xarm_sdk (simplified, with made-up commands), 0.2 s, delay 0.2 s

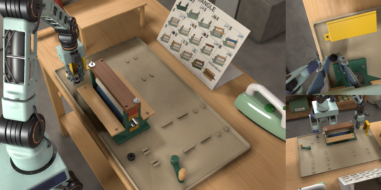R 332 312 61, 0 0 -100, 100 4 0, 29. Base. Camera -9 -695 1112, 37 55 -75, 83 -56 0
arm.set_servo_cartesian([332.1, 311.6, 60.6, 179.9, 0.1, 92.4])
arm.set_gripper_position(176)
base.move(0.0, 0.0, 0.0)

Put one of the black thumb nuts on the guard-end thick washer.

arm.set_servo_cartesian([332.8, 309.0, 126.5, 179.9, 0.1, 107.6])
arm.set_gripper_position(0)
base.move(-0.1, 0.1, 0.0)
